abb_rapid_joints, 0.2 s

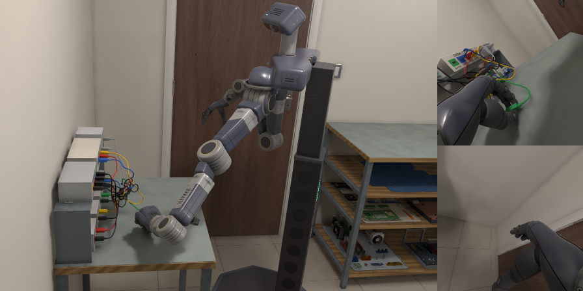R joints 27 5 -3 128 14 -98 -17, 390 -278 134, 0 0 -100, 100 0 0, 96, tips 15 -12 123, 21 106 124, 4 106 125, -13 107 122, -28 104 102. L joints 76 61 73 2 -14 -104 -128, 341 573 20, 41 -36 -84, -63 55 -55, 5, tips 15 -37 124, 24 -57 125, 7 -57 125, -10 -43 56, -22 -42 51. Torso joints 662. Base. Camera -224 1760 834, 26 -90 -36, -95 -30 8
T_ROB_R: MoveAbsJ [26.9,5.1,-3.4,128.0,14.4,-98.0,-16.8], vmax, fine, tool0;
T_ROB_R: g_MoveTo 96.0;
T_ROB_R: Set_thumb [14.9,-12.0,123.1];
T_ROB_R: Set_index [21.1,105.7,124.2];
T_ROB_R: Set_middle [4.0,106.3,125.3];
T_ROB_R: Set_ring [-12.5,106.7,121.6];
T_ROB_R: Set_little [-28.2,104.4,102.2];
T_ROB_L: MoveAbsJ [76.5,60.7,72.8,1.8,-14.4,-104.5,-128.4], vmax, fine, tool0;
T_ROB_L: g_MoveTo 5.2;
T_ROB_L: Set_thumb [14.8,-36.8,123.9];
T_ROB_L: Set_index [23.9,-56.5,125.5];
T_ROB_L: Set_middle [6.7,-57.5,125.3];
T_ROB_L: Set_ring [-10.4,-42.6,55.8];
T_ROB_L: Set_little [-21.9,-41.6,50.8];
Set_torso [661.7];
Set_base [0.0,0.0,0.0];

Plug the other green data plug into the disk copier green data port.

T_ROB_R: MoveAbsJ [26.8,5.1,-3.4,127.9,14.4,-98.0,-16.8], vmax, fine, tool0;
T_ROB_L: MoveAbsJ [76.3,60.6,72.8,2.1,-14.4,-104.6,-128.5], vmax, fine, tool0;
T_ROB_L: g_MoveTo 0.0;
T_ROB_L: Set_thumb [16.2,-45.8,120.9];
T_ROB_L: Set_index [22.7,-50.7,123.0];
T_ROB_L: Set_middle [6.0,-52.4,122.8];
T_ROB_L: Set_ring [-10.7,-42.8,55.4];
T_ROB_L: Set_little [-21.4,-41.6,50.8];
Set_base [0.2,0.0,0.0];
